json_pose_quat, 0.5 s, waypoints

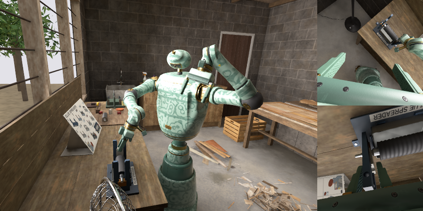R 582 31 124, 37 -22 -90, 51 86 0, 30. L 378 329 442, 40 -13 -91, 5 -99 16, 110. Base. Camera 1065 778 616, -69 -67 -27, -70 71 4
{"right": {"position": [0.582, 0.031, 0.124], "rotation": [0.213, 0.259, 0.940, -0.060], "gripper": 0.030}, "left": {"position": [0.378, 0.329, 0.442], "rotation": [0.075, 0.976, 0.039, 0.203], "gripper": 0.110}, "base": [0.000, 0.000, 0.000]}

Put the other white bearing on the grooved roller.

{"right": {"position": [0.565, -0.005, 0.211], "rotation": [0.216, 0.266, 0.938, -0.059], "gripper": 0.043}, "left": {"rotation": [0.079, 0.975, 0.036, 0.203]}}
